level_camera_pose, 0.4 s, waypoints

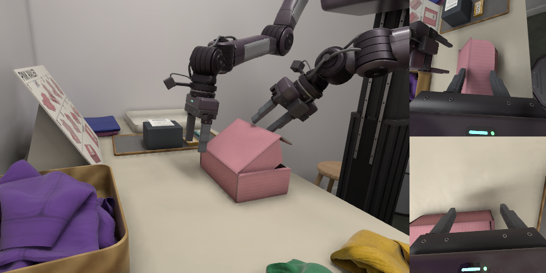R -18 201 662, -11 99 -4, -37 0 93, 90. L 159 146 663, -60 72 34, 80 52 32, 49. Base. Camera 290, 1 27 96, 100 -4 0
R496550415489599496463500593090 L540537416440572534580552532049 B500500500

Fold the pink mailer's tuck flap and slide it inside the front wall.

R502557411493600497463500593090 L540537415440572534580552532049
